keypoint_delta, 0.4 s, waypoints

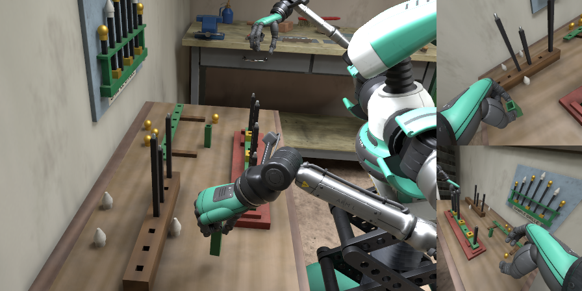R 174 336 1320, -5 91 -42, -87 -24 -42, 43, tips 15 18 124, 24 75 126, 6 76 125, -10 41 66, -21 39 60. L 20 502 581, 3 98 21, 99 0 -14, 7, tips 15 -30 124, 16 -60 126, 7 -44 66, -10 -40 59, -21 -40 53. Base. Camera 615, 2 48 88, 100 -5 0

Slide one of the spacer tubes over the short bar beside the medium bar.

R500500501504501501497499497t500500500i500500500m500501500r500500500l500500500 L531429561493499501506499498t501488497i501511496m500500498r500499498l500499498 B500500500
